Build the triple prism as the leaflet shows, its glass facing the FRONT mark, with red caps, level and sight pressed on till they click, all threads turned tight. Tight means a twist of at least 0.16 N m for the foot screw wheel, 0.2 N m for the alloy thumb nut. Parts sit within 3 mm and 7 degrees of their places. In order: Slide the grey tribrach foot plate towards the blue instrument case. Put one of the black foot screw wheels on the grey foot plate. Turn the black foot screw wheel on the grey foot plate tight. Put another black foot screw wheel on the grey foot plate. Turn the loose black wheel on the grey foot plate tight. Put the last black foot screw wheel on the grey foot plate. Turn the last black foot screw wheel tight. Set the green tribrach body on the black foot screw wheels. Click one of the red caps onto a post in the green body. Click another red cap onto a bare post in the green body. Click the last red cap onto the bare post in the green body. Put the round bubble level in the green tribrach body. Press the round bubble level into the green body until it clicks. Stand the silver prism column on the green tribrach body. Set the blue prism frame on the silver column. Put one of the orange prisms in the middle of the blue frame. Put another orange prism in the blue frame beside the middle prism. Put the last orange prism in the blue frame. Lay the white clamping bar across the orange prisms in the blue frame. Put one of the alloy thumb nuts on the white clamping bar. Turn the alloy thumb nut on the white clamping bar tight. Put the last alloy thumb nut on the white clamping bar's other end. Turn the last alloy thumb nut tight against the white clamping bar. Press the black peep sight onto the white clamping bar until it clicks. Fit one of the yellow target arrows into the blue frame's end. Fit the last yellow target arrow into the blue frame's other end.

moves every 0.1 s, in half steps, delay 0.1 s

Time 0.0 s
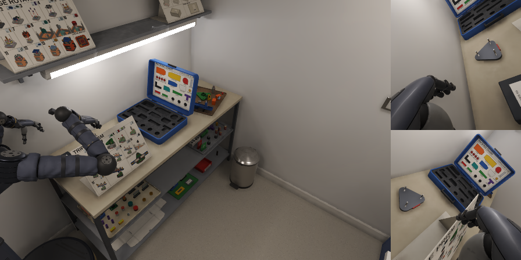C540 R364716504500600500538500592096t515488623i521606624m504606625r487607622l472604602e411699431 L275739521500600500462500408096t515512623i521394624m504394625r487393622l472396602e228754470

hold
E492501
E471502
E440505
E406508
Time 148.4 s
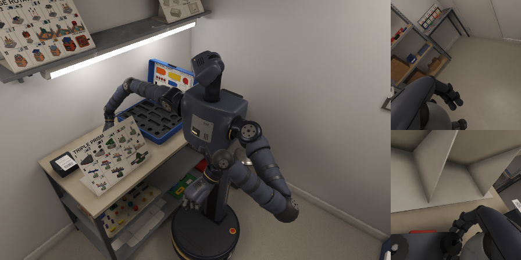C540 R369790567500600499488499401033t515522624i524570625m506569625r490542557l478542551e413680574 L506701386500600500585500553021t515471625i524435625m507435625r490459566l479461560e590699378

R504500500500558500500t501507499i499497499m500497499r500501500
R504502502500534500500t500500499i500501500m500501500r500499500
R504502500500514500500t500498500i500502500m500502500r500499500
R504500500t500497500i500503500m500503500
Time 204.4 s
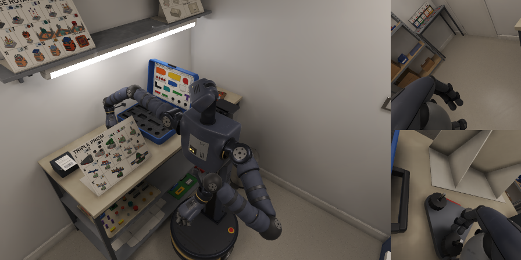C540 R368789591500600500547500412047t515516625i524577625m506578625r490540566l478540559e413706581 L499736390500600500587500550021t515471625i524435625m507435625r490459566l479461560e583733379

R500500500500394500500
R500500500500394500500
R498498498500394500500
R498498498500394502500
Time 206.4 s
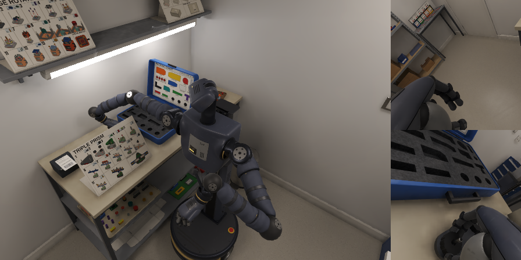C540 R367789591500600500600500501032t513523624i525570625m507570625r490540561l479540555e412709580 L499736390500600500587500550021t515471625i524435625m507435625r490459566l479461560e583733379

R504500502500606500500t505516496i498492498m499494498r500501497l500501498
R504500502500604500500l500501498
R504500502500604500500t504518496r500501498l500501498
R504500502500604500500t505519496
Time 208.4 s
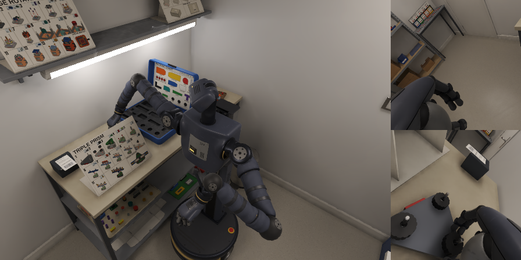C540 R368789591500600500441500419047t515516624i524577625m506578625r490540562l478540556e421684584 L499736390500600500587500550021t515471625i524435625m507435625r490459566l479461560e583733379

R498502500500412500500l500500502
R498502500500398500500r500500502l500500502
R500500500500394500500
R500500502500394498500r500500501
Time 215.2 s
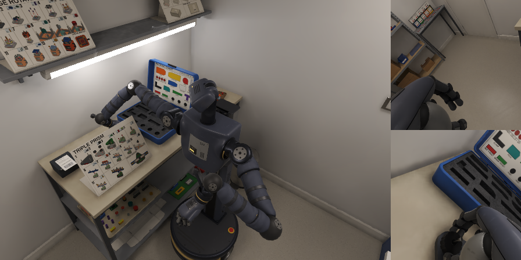C540 R368790591500600500554500584032t515523624i524570625m506570625r490540564l479539557e416693582 L499736390500600500587500550021t515471625i524435625m507435625r490459566l479461560e583733379

R500500500500602500500t503521494i498487497r500500497l501501498
R500500500500606500500t504519495i498489497m500491497l500500498
R502500500500608500500t503515496i499491498m500493498r500500497l500500498
R502500500500608500500t503513497i499492498m500494498l500500498
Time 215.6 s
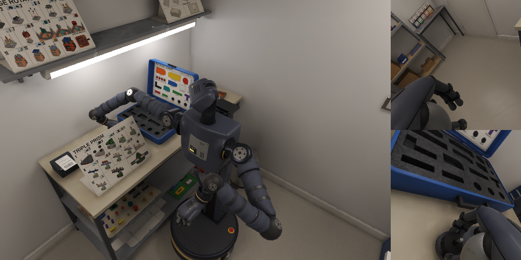C540 R368790591500600500596500527032t514523624i524570625m506570625r490540561l479540555e413705580 L499736390500600500587500550021t515471625i524435625m507435625r490459566l479461560e583733379

R502500502500606500500t503512498i499493499m500495499r500501497l500501498
R502500502500604500500l500501498
R502500502500602500500t504514498
R502500502500600500500t504514498r499501499l500501499
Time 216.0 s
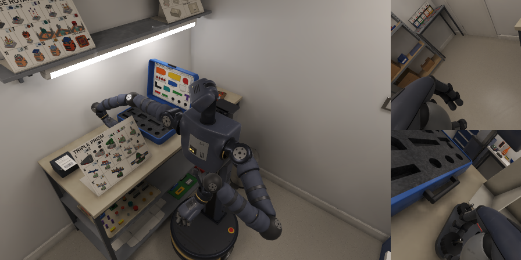C540 R368790591500600500582500443033t514522624i524569626m506570625r490540558l479541552e412710580 L499736390500600500587500550021t515471625i524435625m507435625r490459566l479461560e583733379

R502500502500600500500t504512498i499495499m500496499l500501499
R502500500500602500500t503510498m500497499r500501499
R504500500500606500500t503509498i499496499r500501499
R504500502500608500500t503508498m500498499r500502499
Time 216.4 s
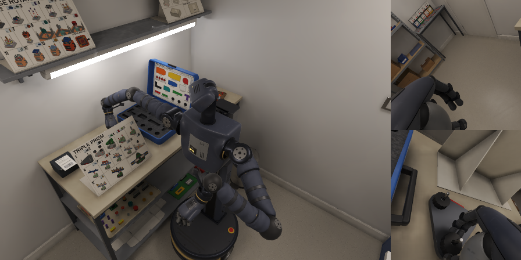C540 R367790591500600500530500405033t515522625i524569626m506570625r490541557l478542551e414702581 L499736390500600500587500550021t515471625i524435625m507435625r490459566l479461560e583733379

R504500502500608500500r500501500l500500501e527424508
R506500501500598500500t503512498i499494499m500496499
R506500501502582500500t502511498i499494499
R506500501502554500500t501504500i500498500m500499500l500500499
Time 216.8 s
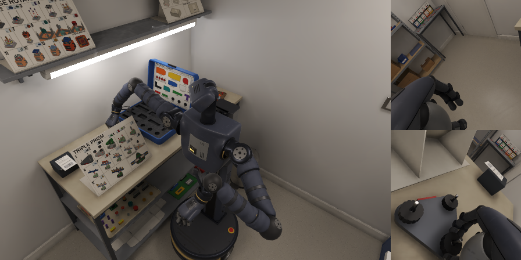C540 R367790591500600499449499414033t515522624i524570626m506570625r490543557l478542552e420684582 L499736390500600500587500550021t515471625i524435625m507435625r490459566l479461560e583733379

R506500501502528500500t500499500i500501500m500501500l500500499
Rt500497500i500502500m500502500
R506502501500502500500t501496500i500503500m500503500
Rt501495500i500504500m500504500
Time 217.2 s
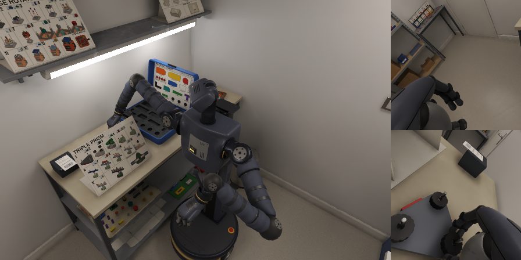C540 R368790591500600500433500426037t515520624i525572626m506572625r490542557l478542551e421681583 L499736390500600500587500550021t515471625i524435625m507435625r490459566l479461560e583733379

Rt500497500i499507499m500506499r500499502l501498503
R500500498i499505499r500497504l500499503
Ri499502500m500502500r500498506l501499504
R500500500500486500500r500500504
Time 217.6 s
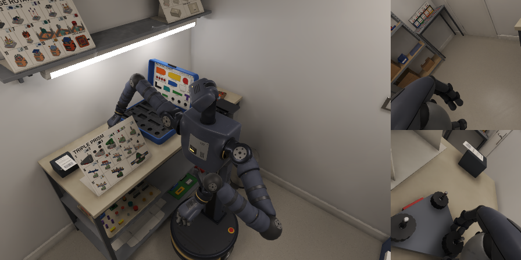C540 R368790591500600499433499426047t515516624i524578625m506578625r490540559l478541553e421681583 L499736390500600500587500550021t515471625i524435625m507435625r490459566l479461560e583733379

R500500500500456500500r500499503l501498504
R498500500502426500500r500500502
R498500502502406500500r500500502l500499503
R498500500500394500500r500500502
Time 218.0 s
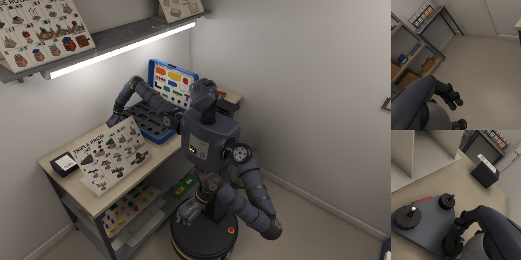C540 R368790591499600500458500409047t515516624i524578626m506578625r490540563l479539557e419686582 L500736390500600500587500550021t515471625i524435625m507435625r490459566l479461560e583733379

R500500500500390498500r500500502l500500502
R500500500500392498500
R500500500500396500500
R500500500500398500500
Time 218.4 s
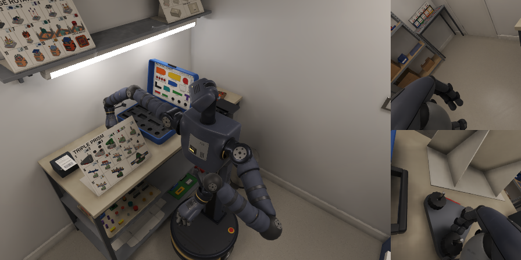C540 R368790591500600500545500410047t515516624i524577626m506578625r490540566l478539560e413706581 L499736390500600500587500550021t515471625i524435625m507435625r490459566l479461560e583733379

R500500500500398500500
R500500498500398500500
R498498496502394500500
R498498496502392500500
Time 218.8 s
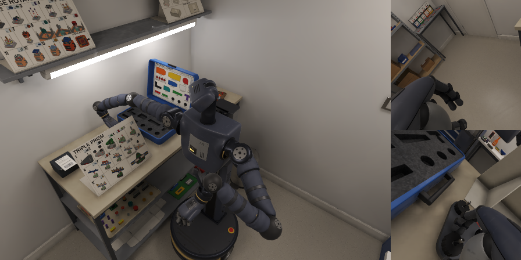C540 R368790591500600499594500465047t515516624i524577626m506578625r490540566l478539560e412712579 L499736390501600500587500550021t515471625i524435625m507435625r490459566l479461560e583733379

R498498498500390500500
R500498498500390500500t500505500i500494500m500495500
R500498498500390502500
R502500498500394500500t500505500i500494500m500495500
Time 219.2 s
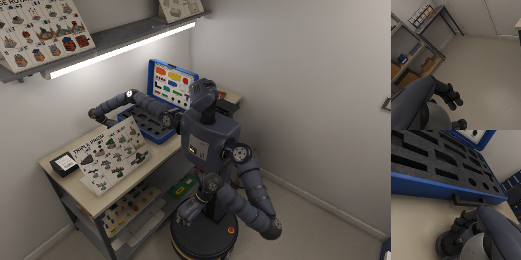C540 R368790591500600500589500545042t515518624i524575626m506575625r490540566l478539560e414700581 L499736390501600500587500550021t515471625i524435625m507435625r490459566l479461560e583733379

R502500500500408500500t500504500i500496500m500495500e517444507
R500498500500428500500t500504500i500498499
R500498498500462500500t500507499i500494499m500497499l500500499
R500500500500498500500t501521495i499487497m500491497r500500498l501501498
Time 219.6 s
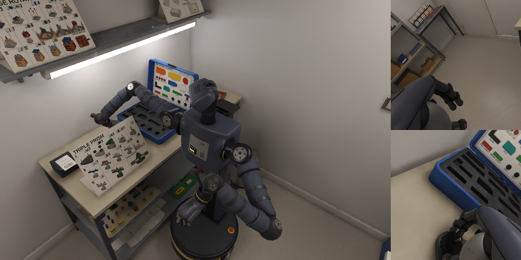C540 R368790591500600500547500589035t516521625i524572626m506571626r490540566l478539560e416691582 L499736390500600500587500550021t515471625i524435625m507435625r490459566l479461560e583733379

R498500500500540500500t502533489i498481495m499485494r500500497l501500497
R498500500500574500500t502532488m499485494l501501497
R500500500500598500500t504532489i497481495m499483494r500500497
R502500500500610500500t505529491i497482495m500485495r500500497l500500498
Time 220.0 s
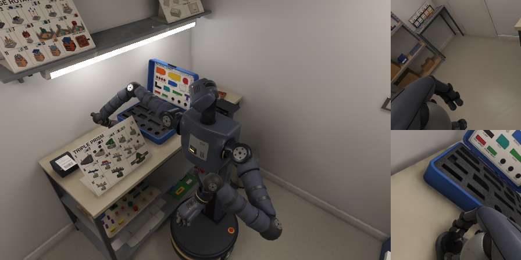C540 R367790591500600500568500573031t514524624i525570626m506570625r490540563l479539557e415697581 L499736390500600500587500550021t515471625i524435625m507435625r490459566l479461560e583733379

R502500500500616500500t505526491i497483495m500486495r500500497l500500498
R502500498500616500500t504524493i498486496m501488496r500500497l500500498
R502500500500616500500t504520495i498488497m500490497r500500497l500501498
R502500500500614500500t503518496i498489498m500492498l500501498
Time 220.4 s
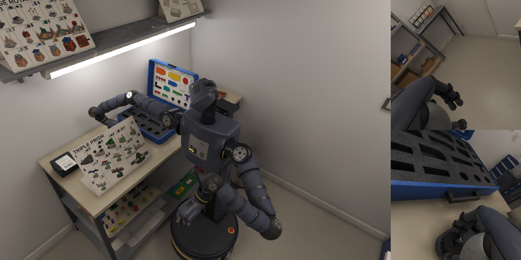C540 R368790591500600500600500498032t515523624i524569626m506569625r490540560l479540554e412710579 L499736390500600500587500550021t515471625i524435625m507435625r490459566l479461560e583733379

R502500500500606500500t503517496i498490498m500493498r500501498l500501498
R502500500500600500500t503516496i498491498m500494498l500501498
R502500500500598500500i499492498m500495498
R502500500500598500500r499501499l500501499
